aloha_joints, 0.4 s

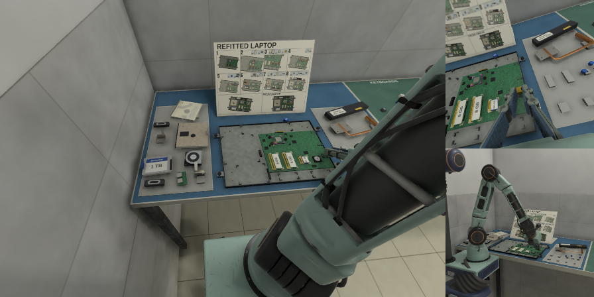R joints 47 11 -25 141 79 47 -137, 323 -282 907, 70 0 -71, -1 -100 -1, 14. Torso joints 269. Base. Head -6 52. Camera -5 127 1399, 61 -6 -79, -10 -99 0
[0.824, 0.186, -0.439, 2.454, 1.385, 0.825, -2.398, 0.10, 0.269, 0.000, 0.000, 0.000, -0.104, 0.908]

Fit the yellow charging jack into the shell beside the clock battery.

[0.827, 0.232, -0.429, 2.466, 1.454, 0.819, -2.466, 0.06, 0.269, 0.000, 0.000, 0.000, -0.103, 0.907]
